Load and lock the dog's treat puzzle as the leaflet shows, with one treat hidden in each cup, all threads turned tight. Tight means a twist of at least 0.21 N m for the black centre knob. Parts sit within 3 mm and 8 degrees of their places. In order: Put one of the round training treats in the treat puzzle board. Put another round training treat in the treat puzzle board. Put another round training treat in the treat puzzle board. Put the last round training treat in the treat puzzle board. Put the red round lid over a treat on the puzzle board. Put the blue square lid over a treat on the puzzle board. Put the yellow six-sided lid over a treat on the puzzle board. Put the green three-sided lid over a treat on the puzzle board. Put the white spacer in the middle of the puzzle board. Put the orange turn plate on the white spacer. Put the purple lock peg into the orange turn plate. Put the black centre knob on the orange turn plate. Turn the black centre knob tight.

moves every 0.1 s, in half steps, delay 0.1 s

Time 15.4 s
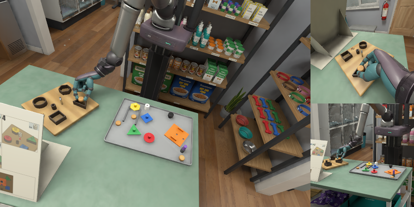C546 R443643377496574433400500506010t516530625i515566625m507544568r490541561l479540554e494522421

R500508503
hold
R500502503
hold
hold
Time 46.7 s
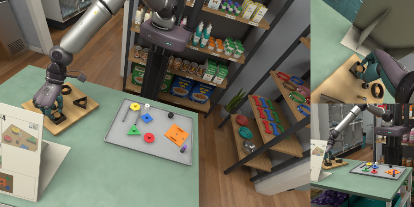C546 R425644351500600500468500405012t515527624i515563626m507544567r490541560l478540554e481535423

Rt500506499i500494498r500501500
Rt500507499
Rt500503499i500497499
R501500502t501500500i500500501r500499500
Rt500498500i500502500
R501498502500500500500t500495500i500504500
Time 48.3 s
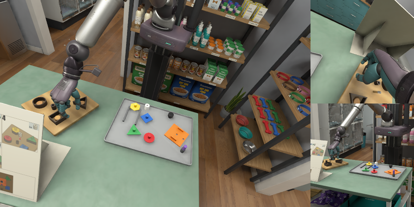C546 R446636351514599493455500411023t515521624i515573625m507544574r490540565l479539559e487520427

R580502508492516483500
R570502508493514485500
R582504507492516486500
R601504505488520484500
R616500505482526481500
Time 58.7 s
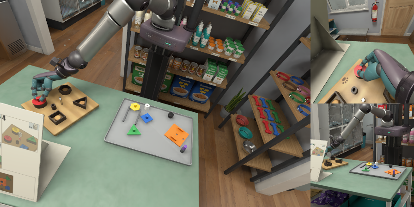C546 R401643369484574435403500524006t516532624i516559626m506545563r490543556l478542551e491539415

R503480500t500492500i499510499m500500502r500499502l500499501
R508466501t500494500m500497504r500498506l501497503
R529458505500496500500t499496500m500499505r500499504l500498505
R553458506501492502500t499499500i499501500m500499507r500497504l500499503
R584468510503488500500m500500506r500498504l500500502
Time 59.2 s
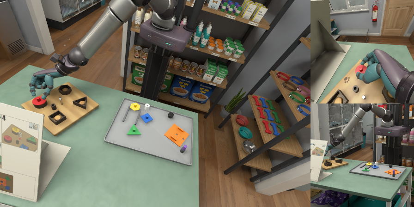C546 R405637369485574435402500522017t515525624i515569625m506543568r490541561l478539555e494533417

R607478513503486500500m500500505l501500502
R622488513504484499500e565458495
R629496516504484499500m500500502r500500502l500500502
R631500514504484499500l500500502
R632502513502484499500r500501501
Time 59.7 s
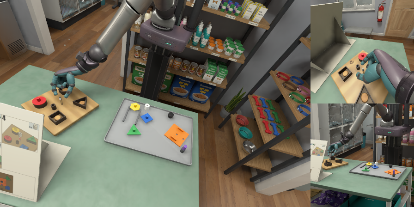C546 R427635371492576436401500512017t515525624i515569625m507543573r490539565l479539558e504525416

R632502513503482498500r500501501l500500502
R631502514504482499500e576478499
R632502516504482499500e581482500
R632504516503482500500
R632504516503484500500
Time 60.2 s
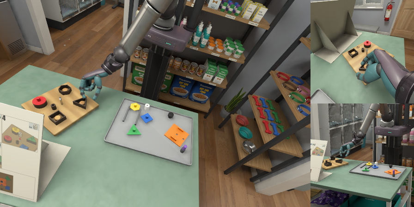C546 R459636374501578437400500499016t515525624i515569625m507543574r490540566l478539560e524518416

R631504514503484500500
R631502514504482499500
R631502514504482499500e588490518
R629502516504482499500e593492521
R629504516503484500500e597496526
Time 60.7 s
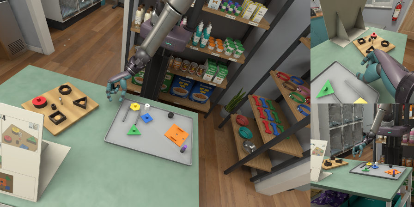C546 R487637377508580440401500486016t515525624i515569625m507543574r490540566l478539560e542516419

R626504515503484500500e592496530
R622506513503482500500
R610508513504482502500
R593512511503484500500
R570518508503488500500
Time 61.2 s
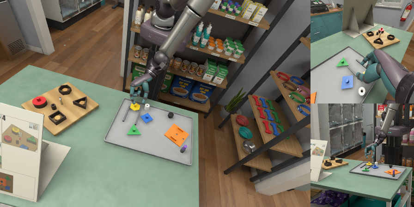C546 R510638379514581443403500475016t515525624i515569625m507543574r490540566l478539560e557516424

R549522507
R528516503
R511508504
hold
hold
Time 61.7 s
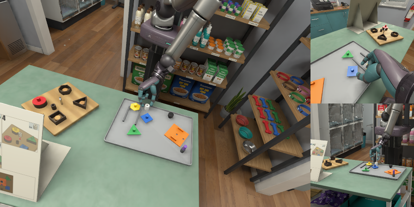C546 R519641380516582445404500472016t515525624i515569625m507543574r490540566l478539560e564518425

hold
hold
hold
R497498502
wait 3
R503508488
R506518472
R509528463
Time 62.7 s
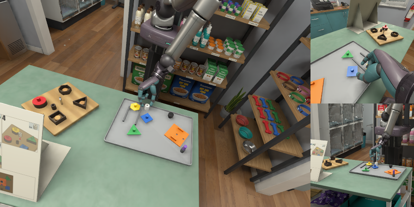C546 R519642379516582445404500472016t515525624i515569625m507543574r490540566l478539560e564519424

R508532461
R507532467
R506530475e514534489
R505526483
R503520490
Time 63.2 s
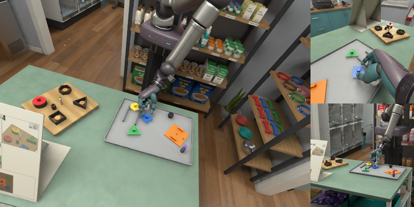C546 R521649371516582445404500471016t515525624i515569625m507543574r490540566l478539560e566527422

R500512497
hold
hold
hold
Rt500505500i500496500
hold
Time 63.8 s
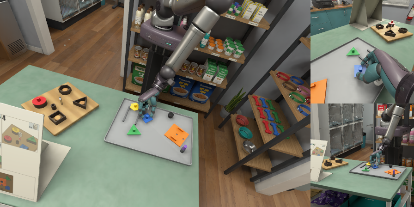C546 R521651370516582445404500471016t515525624i515569625m507543574r490540566l478539560e566528421

Ri500496500
Rt500504500i501496500
Ri501496500
Rt500504500i501496500
Rt500504500i500496500
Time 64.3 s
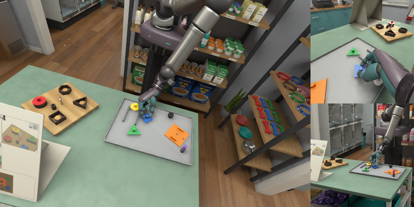C546 R521651370516582445404500471007t515531624i516563625m507543574r490540566l478539560e566528421

Rt500504500i500496500
Rt500501500i500499500
Rt500505498i500495498m500501499r500500499l501500499
Rt500509497i501491497m500500497r500500497l501500497
Rt501511496i502490496m500500497
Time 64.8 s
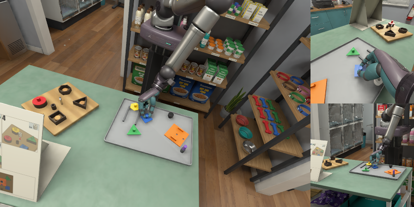C546 R521651370516582445404500471003t515534624i516560625m507544573r490540565l479539559e566528421

Rt501510497m500500497r500500497l501500497
R497488502t501511497i501490497m500500497r500500497
R496476501t501510497i501490497m500500497r500500497l500500498
R486462501500498500500m500500497r500500497l500500498
R472454497500496500500
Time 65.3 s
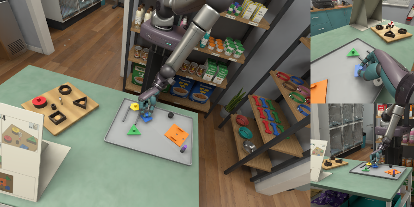C546 R521649370516582445404500471002t515535624i516560625m507544568r490540561l479539555e566527421

R448454492500494500500i502489497m500500497r500501497l500501498
R426458487500492500500
R402466483500490500500m500500497l500501498
R387474479500488500500m500501498r499501499
R377482479500488500500e370484477
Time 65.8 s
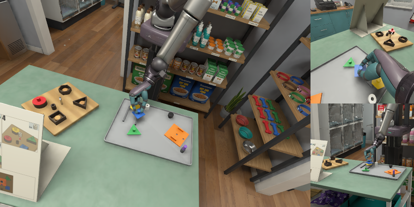C546 R505640367520582446406500466002t515535624i516559625m507544564r490541557l479541552e548518419

R373486478499488498500e365490484
R369488478499488498500m500501499r500501499l500501499e366496491
R367490477500488500500
R367490477500488500500
R369492478500488500500
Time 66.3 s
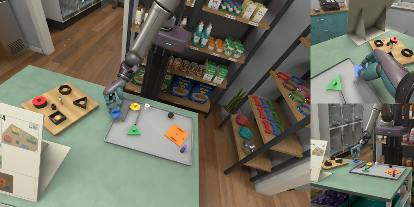C546 R481638362524582448409500458003t515535624i516559625m507546563r490542556l478542551e525516417

R367492477500488500500
R369492478500488500500
R369490476500488500500e376518536
R370490477500488500500e378524542
R373492478500488500500e382532547
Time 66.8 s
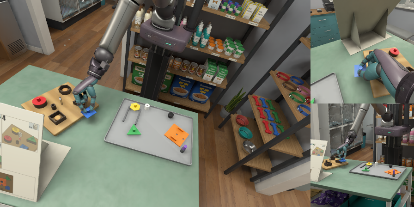C546 R453637356529582451413501450003t515535624i516559625m507546563r490542556l478542551e497518422

R377496479500488500500e386540549
R388498481498488501500
R405502486498490501500
R429510490498492501500
R451514493
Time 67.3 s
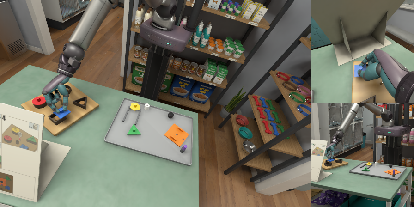C546 R429637352533582453418501443003t515535624i516559625m507546563r490542556l478542551e475526432

R473512495
hold
R498502501501500502500
hold
hold
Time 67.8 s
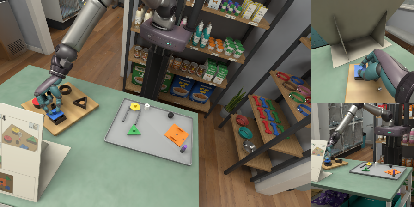C546 R425639351534582453419500442003t515535624i516559625m507546563r490542556l478542551e470531433

R501498502
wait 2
R504502502500502500500
R507508505
R507514505500504500500
R505516503
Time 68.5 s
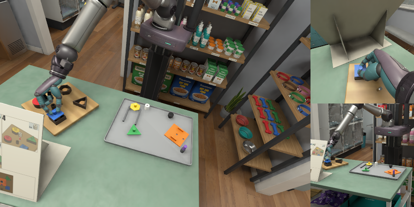C546 R425639351533582454418500443003t515535624i516559625m507546563r490542556l478542551e471532433

R504514502
R503512500
R501506502
hold
hold
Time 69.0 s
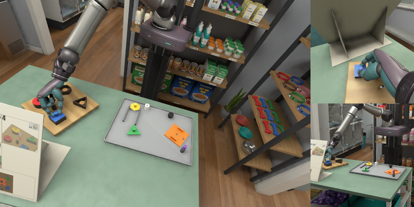C546 R425643351532582453417500444003t515535624i516559625m507546563r490542556l478542551e470533432

Rt502510497r500501499
hold
hold
R504500502
hold
hold
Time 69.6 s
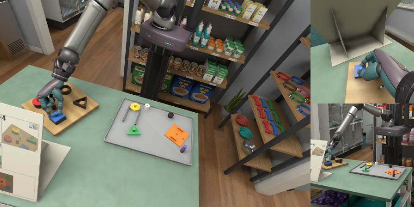C546 R425643351532582453417500444003t515535624i516559625m507546563r490543556l478542551e470533432

hold
R503498500t501505499i501495498
R503496500t499500500i500499500
Rt500498500i500502500
R501492502t500496500i499504500
R502480503t500492500i499508500m500500502r500499502l500499501
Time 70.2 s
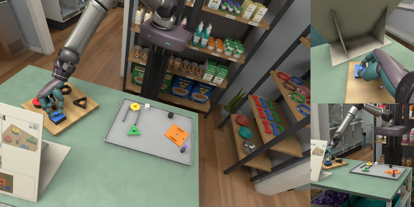C546 R426642351532582453417501444007t515532624i516562626m507546563r490543556l478542551e471533432

R507466505i499508500m500498506r500498506l501497503
R525458516497506500500i500505500m500499504r500499504l501498505
R549460527497510500500i500501500m499499506
R577470544497518500500m499500506r500499505l500500502
R597482556499524498500l500500502e602438461
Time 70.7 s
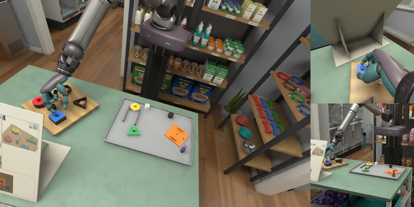C546 R430636354531582451415500447016t515525624i515569626m506544569r490541560l479539556e473526433

R611492563499528498500r500499504e621450451
R614498568497530500500m500500502r500500502l500500502e629462450
R616500570497530500500e628474456
R616502570496530498500l500500502e627482461
R616504570496530498500e625488468
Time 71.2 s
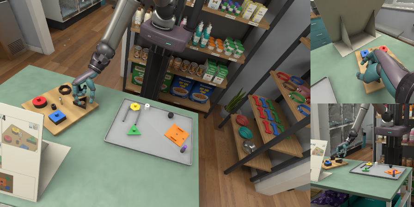C546 R456635368520580444406500467016t515525624i515569626m506544574r490540566l478539558e503515422

R617504568494530499500
R617506568496530501500
R617506568497530500500
R616506569497530500500
R614504568497530500500
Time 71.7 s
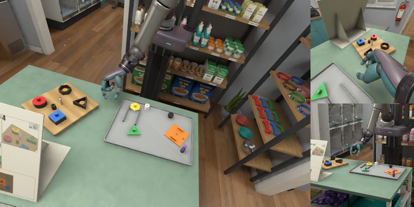C546 R478636380509578439401500486016t515525624i515569626m506544574r490540566l478539559e524514419

R612506568497530500500
R608508563496530501500e624510519
R596512557496528501500e614514522
R582516550497526500500
R561520539497520500500
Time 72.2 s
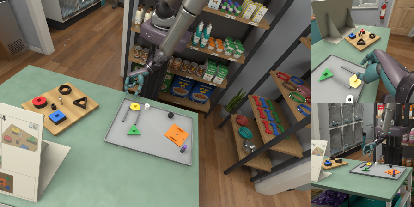C546 R502638394494577436400499509016t515525624i515569626m506544574r490540566l478539559e554516422

R542522528497514500500
R524516517
R511508507500502500500
hold
hold
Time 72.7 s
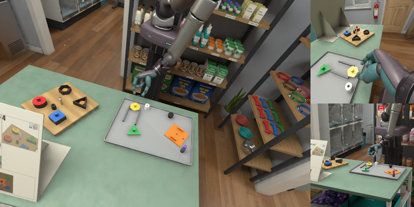C546 R508641397490576436401499514016t515525624i515569626m506544574r490540566l478539559e559519423

hold
hold
hold
R497498502
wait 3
R495508491
R493516478
R490524467
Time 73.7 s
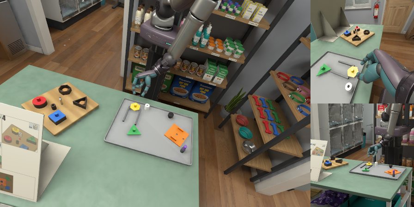C546 R507642396490576436401499514016t515525624i515569626m506544574r490540566l478539559e559520422

R492526463500502497500
R491528466
R492528471
R494526477
R495522484
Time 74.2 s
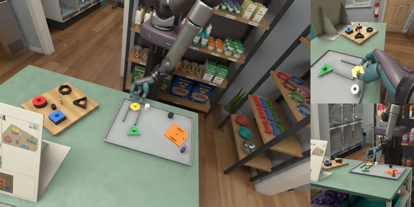C546 R506647389491577436401500515016t515525624i515569626m506544574r490540566l478539559e557524419

R497518490
R498514494
R499510498
hold
hold
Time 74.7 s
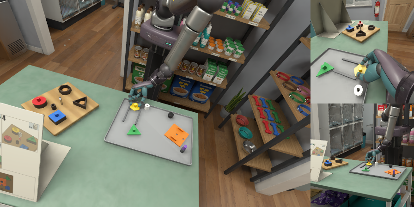C546 R505651386491577436401500515016t515525624i515569626m506544574r490540566l478539559e557528417

hold
Rt500505500i500494500
hold
Rt500505500i500494500
Rt500504500i500494500
Rt500504500i500494500
